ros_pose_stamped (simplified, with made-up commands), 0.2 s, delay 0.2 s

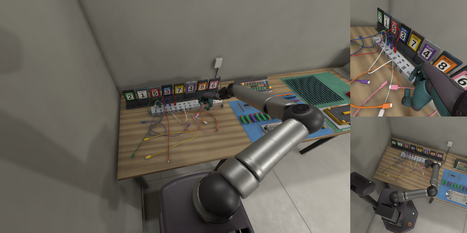R 583 -160 66, -12 29 -95, 89 45 2, 13, tips 17 27 106, 18 67 107, 7 43 74, -10 40 66, -21 39 60. Base. Camera 16 137 761, 60 -12 -79, -19 -98 0
pose: {position: {x: 0.5827, y: -0.1598, z: 0.0663}, orientation: {x: -0.517, y: -0.841, z: -0.091, w: 0.129}}
gripper: {position: 0.0128}
thumb: {thumb_x: 0.0170, thumb_y: 0.0271, thumb_z: 0.1064}
index: {index_x: 0.0177, index_y: 0.0666, index_z: 0.1075}
middle: {middle_x: 0.0065, middle_y: 0.0432, middle_z: 0.0738}
ring: {ring_x: -0.0097, ring_y: 0.0401, ring_z: 0.0660}
little: {little_x: -0.0213, little_y: 0.0389, little_z: 0.0596}
base: {forward: 0.0000, left: 0.0000, turn_left: 0.000}

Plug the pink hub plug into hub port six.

pose: {position: {x: 0.5790, y: -0.1499, z: 0.0365}, orientation: {x: -0.555, y: -0.799, z: -0.132, w: 0.191}}
index: {index_x: 0.0177, index_y: 0.0665, index_z: 0.1075}
middle: {middle_x: 0.0065, middle_y: 0.0437, middle_z: 0.0736}
ring: {ring_x: -0.0098, ring_y: 0.0401, ring_z: 0.0661}
little: {little_x: -0.0207, little_y: 0.0393, little_z: 0.0598}
base: {forward: -0.0001, left: -0.0001, turn_left: 0.000}
